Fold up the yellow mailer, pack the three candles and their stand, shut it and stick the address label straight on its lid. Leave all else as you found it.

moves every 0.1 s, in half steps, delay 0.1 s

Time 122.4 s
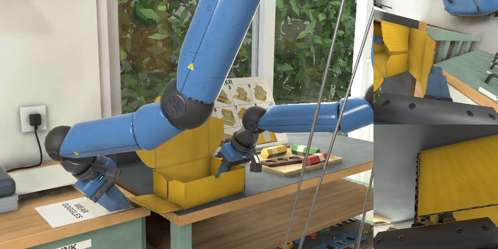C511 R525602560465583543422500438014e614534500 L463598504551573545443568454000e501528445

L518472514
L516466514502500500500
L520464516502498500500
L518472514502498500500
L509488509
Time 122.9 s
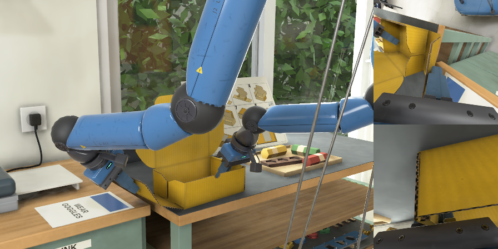C511 R525602560465583543422500438014e614534500 L468589507552571548445570455000e506530443

hold
hold
hold
L509488511500498502540
L522476520501496506540
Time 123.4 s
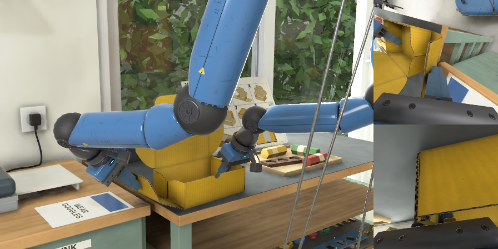C511 R525602560465583543422500438014e614534500 L469588508551571548445570455000e508530443

L531476529499496508540
L538480536497498508540
L541486544499496508540
L540494552503494508500
L539502556505492508500
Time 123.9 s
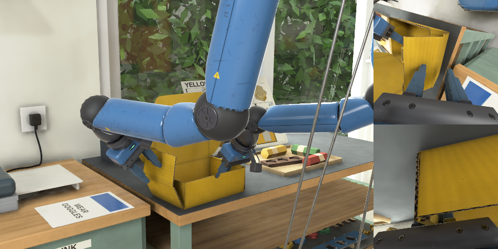C511 R525602560465583543422500438014e614534500 L480583518543575550441566453050e517533441

L536508552505492508500
L529516543503494506500
L522524532501494508500
L512530521489494525500
L505534511475494547500
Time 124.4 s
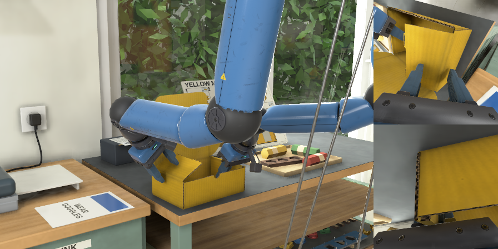C511 R525602561465583543421500438014e614534500 L487588528531580551436557449050e522533440

L500538504470494558500
L496544498468494558500
L489542491469498550500
L487538487474500537500
L489538489478500519500
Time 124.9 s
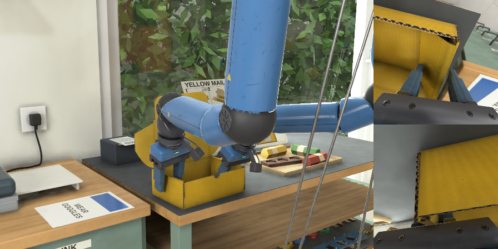C511 R525602561465583543421500438014e614534500 L486598528486595527422506438050e527534440

L493536493482500504500
L496524496490500499500
hold
hold
hold
L498502500500500500460
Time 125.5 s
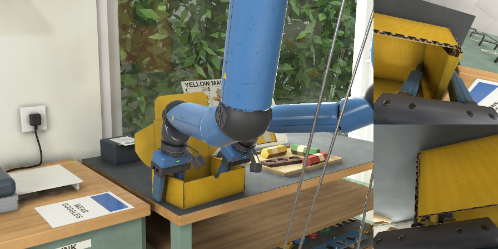C511 R525602560465583543422500438014e614534500 L485603527485597519422500437051e526533443

L498504500500500500460
L498502500500500500460
hold
hold
L496500498498500500460
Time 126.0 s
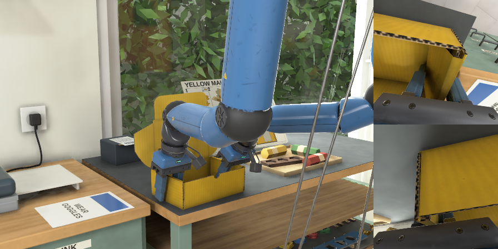C511 R524602560465583543422499438014e614534500 L486603527485597520422501437029e526533443

R504514504504502502500 L494500497
hold
hold
L503498506504500504497
L501498506511500509500
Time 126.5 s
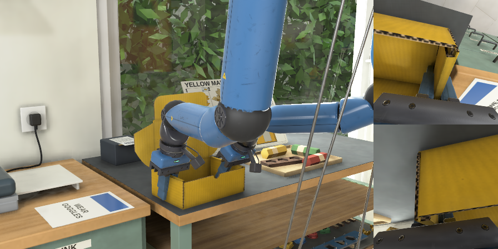C511 R524602560465583544421500438014e614534499 L485603526484597519422500437013e526533443

L497498510522500518500
L495500513533500526509
L495504513538500530500
L499506510533500524509
R502512504 L503508506520500514500
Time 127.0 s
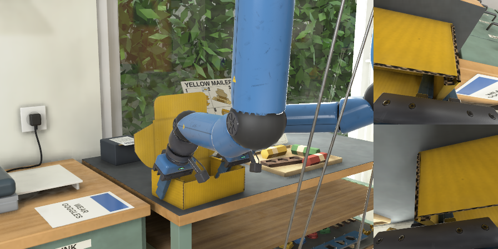C511 R524602560465583543422500438014e614534500 L483602528466585541422500437014e531534431

hold
hold
hold
R502514504504502504516 L504512502505500506516
R502512504504502504500
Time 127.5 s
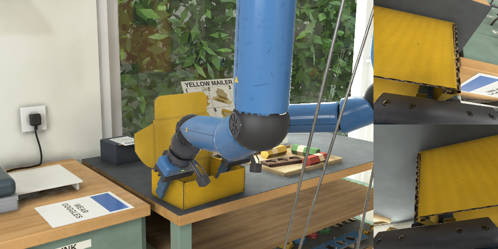C511 R524602560465583544422500438014e614534500 L483602528466583543422500437028e531534431

hold
hold
R506498499502502502500 L508498495500498504500
R511462493500502500500 L513460487498498502500
R513422488500500498500 L514418482498498500500
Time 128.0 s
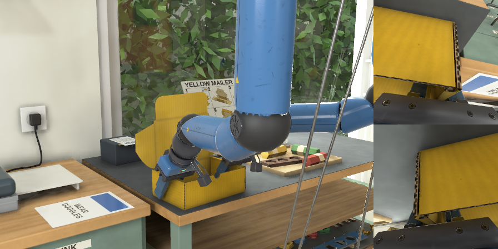C511 R526598560466584543421500439030e616535499 L485598527466584543422500438030e532535428

R516406482498498496500 L518400480498500498500
R518406482496496496500 L515402474496502498500
R523408485496492496500 L510408467494508497500
R536420494497482494500 L503422455494518499500
R557442508501464492500 L491446435492536503500
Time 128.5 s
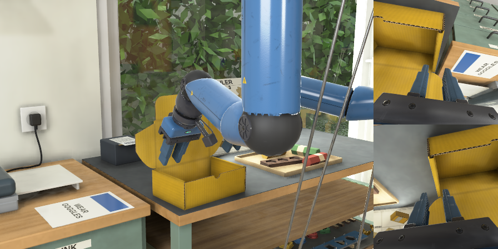C511 R532573556466586538426501432030e622534495 L488573518471586541418499443030e535534421

R574462518503450492500 L482466415492550505500
R583472521505444493500 L479474406495556507500
R583476521505444493500 L479478406495556507500
R583478521505444491500 L477478406493556507500
R568484518505452493500 L479482422495548507500
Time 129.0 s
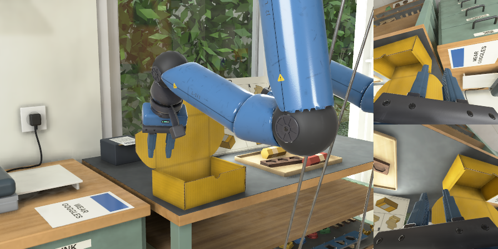C511 R555565561457588521470508405030e624533485 L482565493489588547401492491030e548532416

R534492512504474496500 L488492461496526502500
R507498505502492498500 L497500490498508500500
hold
hold
hold
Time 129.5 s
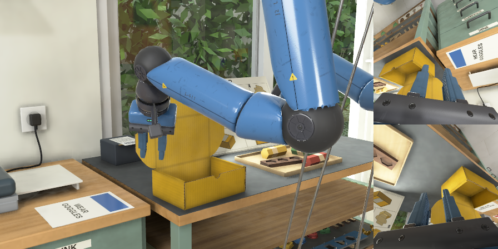C511 R559564562456588517482510402030e622533484 L480564488493588547401491503030e549532418

hold
R502500500 L500500498
hold
L502500500
L502500500
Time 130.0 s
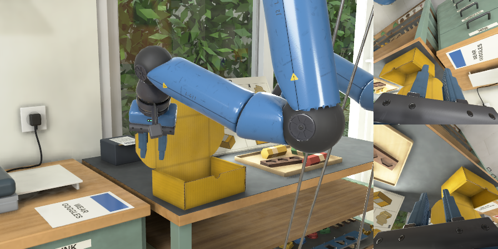C511 R559564562456588517481510402030e622533484 L481564488493588547401491503030e550532418

hold
R502500502498502500523
R505506524494522501500
R508514553490550499500
R512520569488564499500
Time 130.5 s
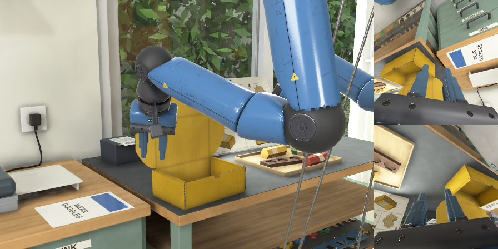C511 R560565568460589521463505407052e620533487 L481564488493588547401490503030e550532418

R512520571488566499500
R514520569486566500500
R514518567486566502500
R515518565488566499500
R515518565488564499500
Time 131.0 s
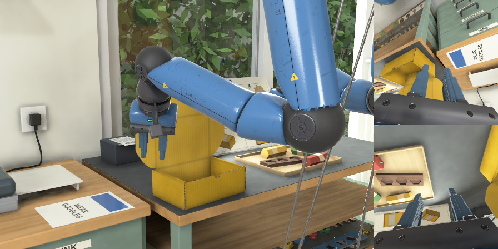C511 R564571587476592530415495447053e613534500 L481564488493588547401490503030e550532418

R513520565488564499500
R513520565486566500500
R513518565486566500500
R513518565488566499500
R513518563488566501500
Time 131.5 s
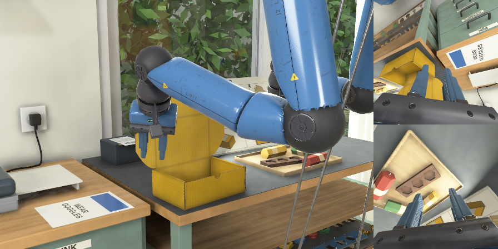C511 R567576604493596527400492502053e606533514 L481564488493588547401490503030e550532418

R513518563488566501500
R513518561486566500500
R513518561486566500500
R513518561488564499500
R511516559488562501500
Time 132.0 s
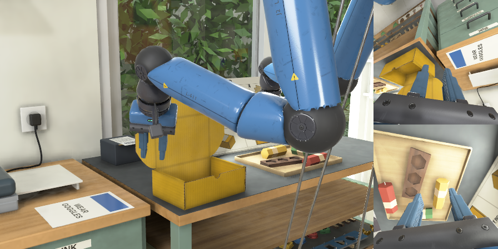C511 R572582623508599512426498567053e597523541 L481564488493588547401490503030e550532418

R506510538492542501500
R503502512498516500500
R500500498
hold
R500500498
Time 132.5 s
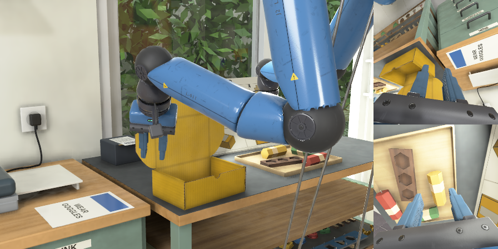C511 R572584628510599507440500580053e595518549 L481564488493588547401490503030e550532418

R505524506
R512554513
R509568511500498500500
R504568504
R502554500
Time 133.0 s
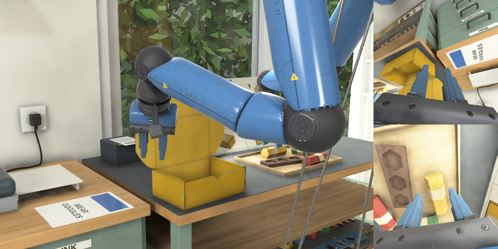C511 R574596630510599507439500579053e595515552 L481564488493588547401490503030e550532418

R500538498
R500518500
R500506500
hold
hold
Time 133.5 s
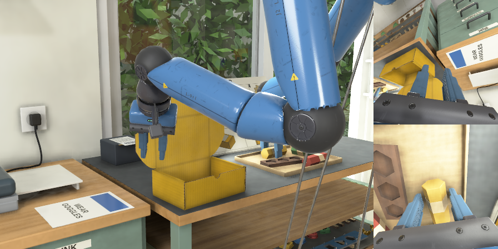C511 R574603630510599507439500579053e593512556 L481564488493588547401490503030e550532418

R500500500500500500460
R500498498500500500460
R500498500500500500460
R500500500500500500460
R500500500500500500490
R500500500500500500490
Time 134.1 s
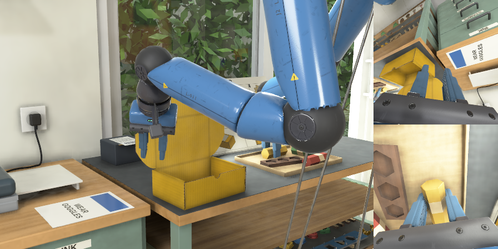C511 R574603629510599507439500579038e593512556 L481564488493588547401490503030e550532418

R500496500500500500490
R500466500
R500426500
R495406489500496500500
R486404463500488500500
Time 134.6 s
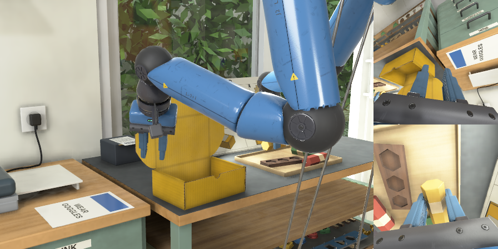C511 R573590629509599508438499579038e595517550 L481564488493588547401490503030e550532418

R474422434500478498500
R462456410498468498500
R454484394498462498500
R453496389498458500500
R453500387498458500500
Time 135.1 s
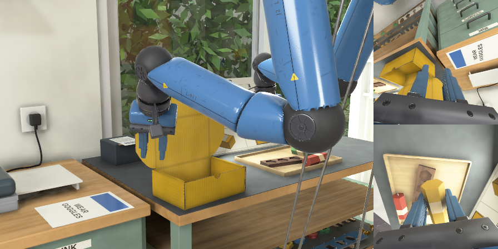C511 R563578605507599510417500556038e598528529 L481564488493588547400491503030e550532418

R453502387500460500500
R453500387500460500500
R449500387498458500500
R443502390498458500500
R434504397498456500500
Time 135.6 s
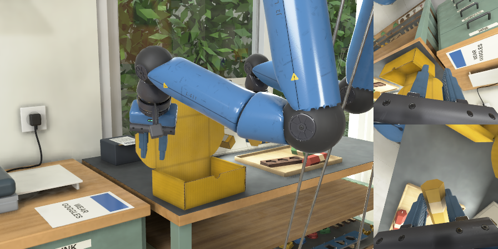C511 R549578574502599512402500520038e603533510 L481564488493588547401490503030e550532418

R425504404498454500500
R414504413500454500500
R406504418500454500500
R402504420498454502500
R405506422498454502500
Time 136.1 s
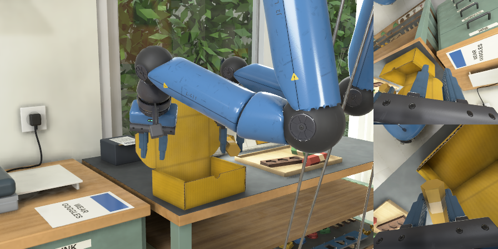C511 R525580550497599512403500477038e598533508 L481564488493588547401490503030e550532418

R405506422500452500500
R402504420500452500500
R400504419498454502500
R418504433498462502500
R458502465500478500500
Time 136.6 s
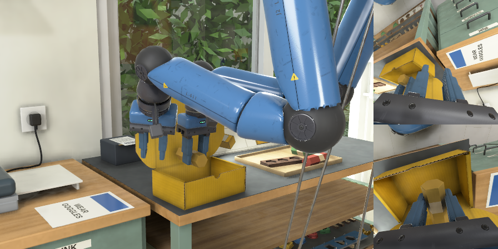C511 R500581530493599510421500439038e582529507 L481564488493588547401490503030e550532418

R489500489
R500498498
hold
hold
R498536500
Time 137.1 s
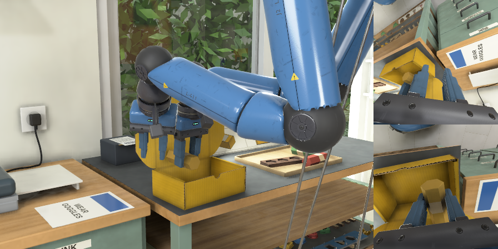C511 R499581528492599510423500437038e581528507 L481564488493588547401490503030e550532418

R498572500500502500500
R500584500
R500578500
R500558500
R502534500
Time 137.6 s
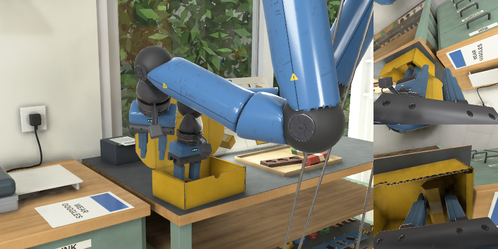C511 R498601528493599510422500437038e580528507 L481564488493588547400490503030e550532418

R502514500
hold
hold
R500500500500500500514
R500500500500500500511
hold
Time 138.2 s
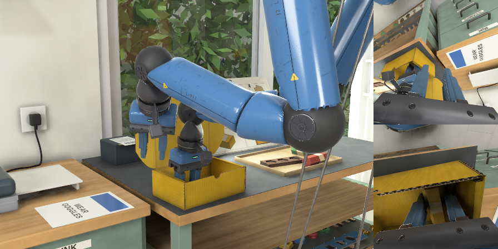C511 R498603528492599510422500437039e579528507 L481564488493588547401490503030e550532418

hold
R502490500
R502446500
R504402504500502500500
R526394519500510500500
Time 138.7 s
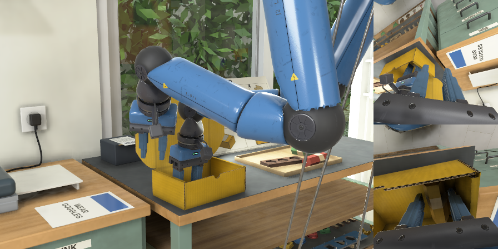C511 R498595529492599510422500437049e582528507 L481564488493588547400491503030e550532418

R553408538500522500500
R579446556500532498500
R594480568500540498500
R603496575500542500500
R605500577500542500500
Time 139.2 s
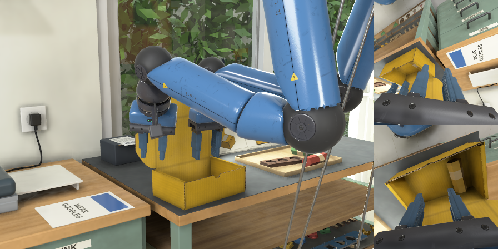C511 R517578542495599511408499461049e596533507 L481564488493588547400491503030e550532418

R605500575500544498500
R603500573500544498500
R603500573500544498500
R605500573502544498500
R605498575502544498500
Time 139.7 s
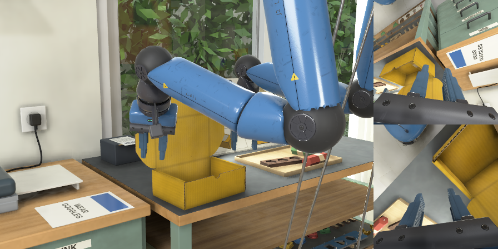C511 R546578562499599511400499501049e608534505 L481564488493588547400491503030e550532418

R605498575500546500500
R603496575500546500500
R603496573502544498500
R603496573502544498500
R603496573502546498500
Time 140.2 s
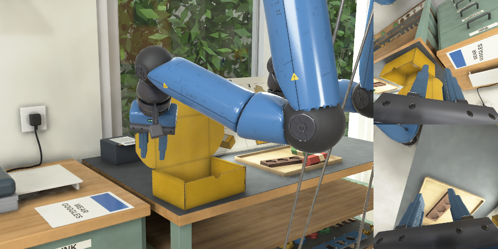C511 R574578582504599510409499542049e610534508 L481564488493588547401491503030e550532418

R605496575500546498500
R603500573500544498500
R594516566502540498500
R579532556502534498500
R546524531500520500500
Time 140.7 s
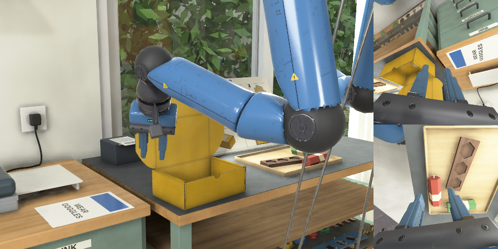C511 R601580601508599508433500574049e610532520 L481564488493588547401491503030e550532418

R515508510
R502500502502502498500
hold
hold
R500500500
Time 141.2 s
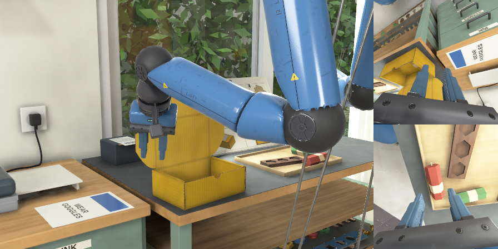C511 R605582604509599507438500578049e611532521 L481564488493588547400491503030e550532418

hold
hold
R500500500
hold
hold
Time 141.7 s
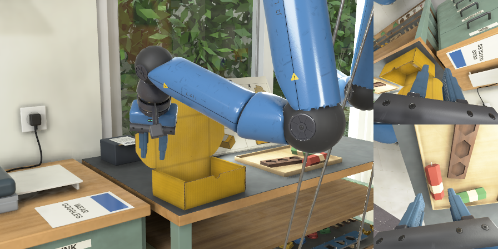C511 R605582604510599508438500578049e611532521 L481564488493588547401490503030e550532418

R507528507500500500508
R515558512
R513570509
R504568504
R500554500
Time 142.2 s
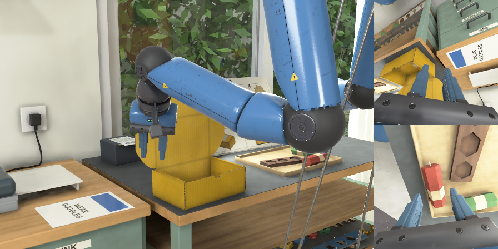C511 R607596606510599507438500578057e611532522 L481564488493588547401490503030e550532418

R500534498
R500516498
hold
hold
hold
R500500500500500500460
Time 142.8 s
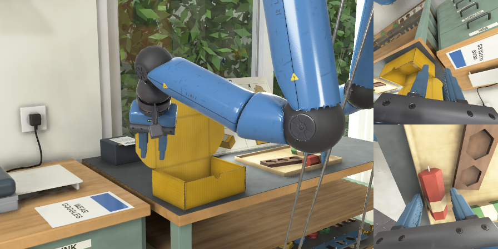C511 R607601606510599508438500578057e611532522 L481564488493588547401490503030e550532418

R500500500500500500460
R500498500500500500460
hold
hold
R500500500500500500460
R500500500500500500490
